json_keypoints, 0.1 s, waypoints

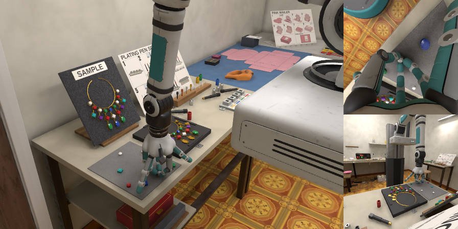R 508 5 758, 1 0 -100, 99 -11 1, 11, tips 0 -14 146, 111 -36 131, 9 10 146, -8 11 146, -108 -35 134. Base. Camera -2 551 1371, 57 -68 -47, -77 -64 0
{"arm": {"points": [507.5, 4.5, 878.3, 492.8, 6.3, 758.1, 523.9, 2.8, 758.4], "thumb": [0.0, -14.0, 145.8], "index": [110.8, -35.9, 130.9], "middle": [8.5, 10.3, 146.3], "ring": [-8.3, 10.7, 146.1], "little": [-108.0, -35.0, 133.6]}, "base": [0.0, 0.0, 0.000]}

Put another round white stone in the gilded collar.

{"arm": {"points": [506.5, 4.5, 884.6, 496.4, 5.1, 764.6, 516.4, 3.1, 764.6], "thumb": [0.0, -11.3, 145.4], "index": [104.8, -33.9, 135.9], "middle": [5.7, 7.6, 145.8], "ring": [-7.2, 9.5, 145.0], "little": [-108.1, -35.3, 134.2]}, "base": [0.2, -0.8, 0.000]}
